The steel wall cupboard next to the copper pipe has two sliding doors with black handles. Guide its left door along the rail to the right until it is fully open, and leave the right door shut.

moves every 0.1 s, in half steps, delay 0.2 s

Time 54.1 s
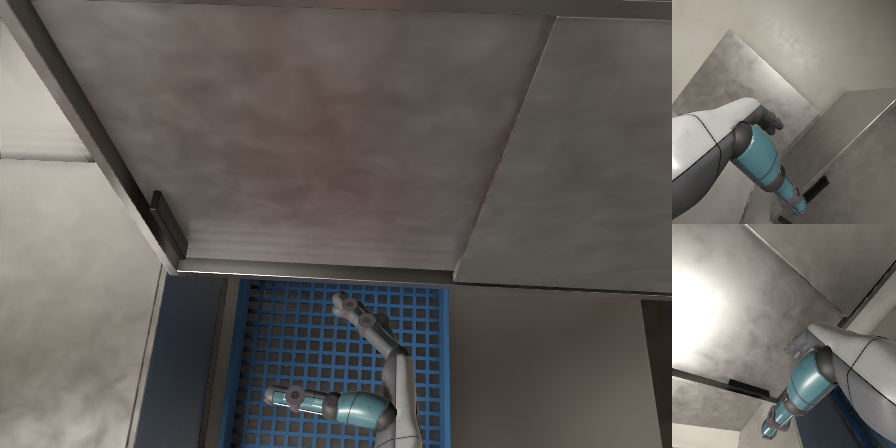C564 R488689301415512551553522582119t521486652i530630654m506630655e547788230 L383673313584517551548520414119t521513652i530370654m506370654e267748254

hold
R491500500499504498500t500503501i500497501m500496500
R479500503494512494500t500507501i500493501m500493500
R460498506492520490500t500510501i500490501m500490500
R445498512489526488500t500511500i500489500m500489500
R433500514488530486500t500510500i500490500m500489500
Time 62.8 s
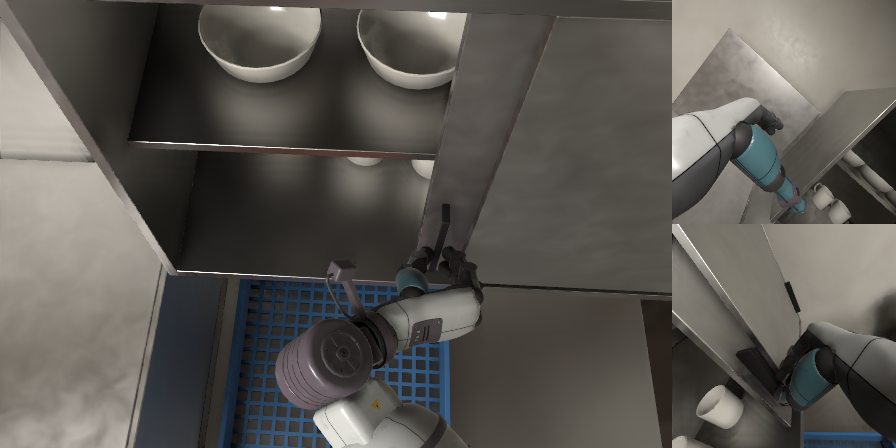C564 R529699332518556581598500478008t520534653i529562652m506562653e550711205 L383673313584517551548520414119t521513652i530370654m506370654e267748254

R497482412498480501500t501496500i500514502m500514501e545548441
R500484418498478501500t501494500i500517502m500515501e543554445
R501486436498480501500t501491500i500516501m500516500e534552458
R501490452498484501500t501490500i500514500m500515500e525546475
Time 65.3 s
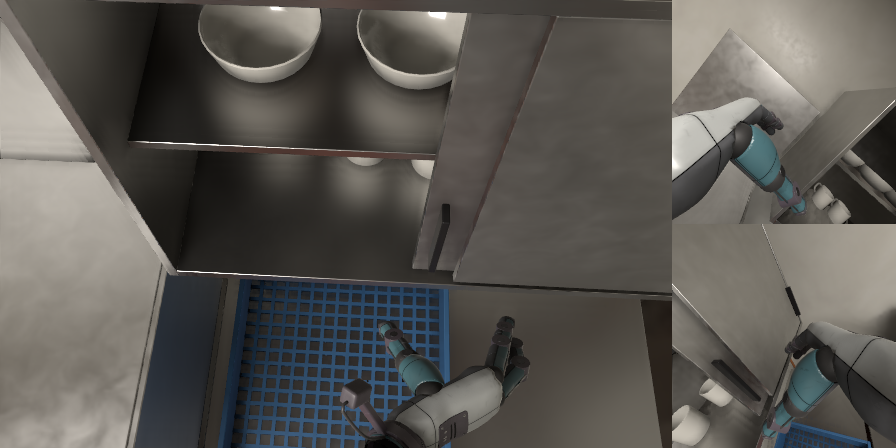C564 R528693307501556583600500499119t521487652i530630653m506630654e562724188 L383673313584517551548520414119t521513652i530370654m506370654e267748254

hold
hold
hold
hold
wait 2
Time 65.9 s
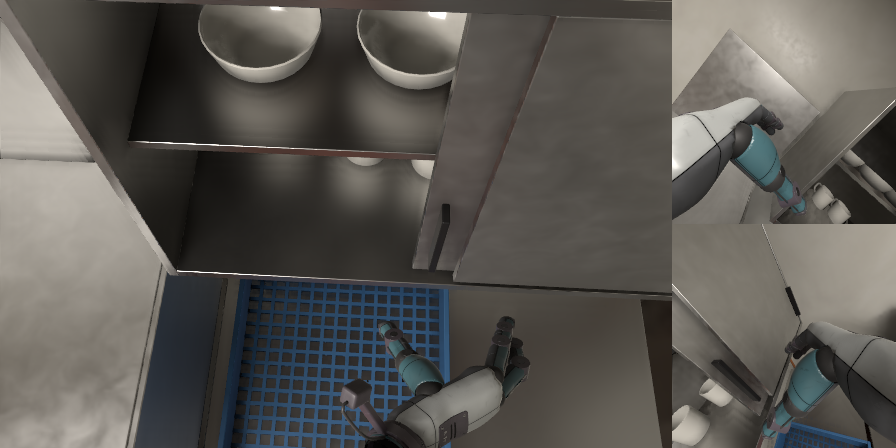C564 R528693307501556583600500499119t521487652i530630653m506630654e562724188 L383673313584517551548520414119t521513652i530370654m506370654e267748254

hold
hold
hold
hold
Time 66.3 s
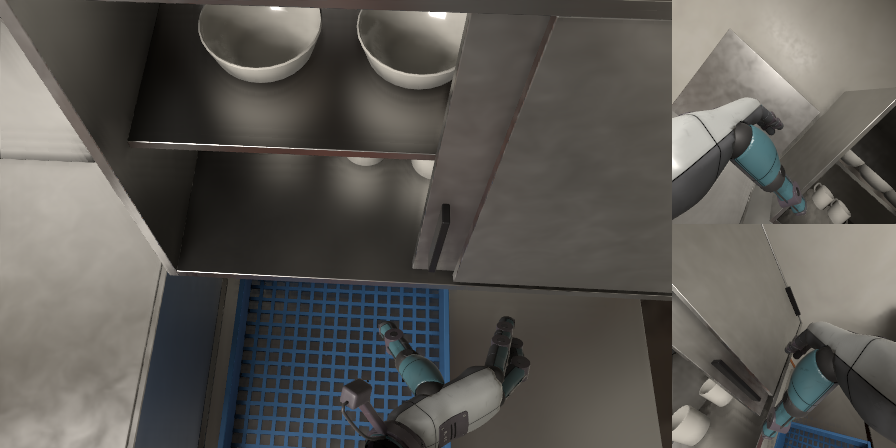C564 R528693307501556583600500499119t521487652i530630653m506630654e562724188 L383673313584517551548520414119t521513652i530370654m506370654e267748254

done
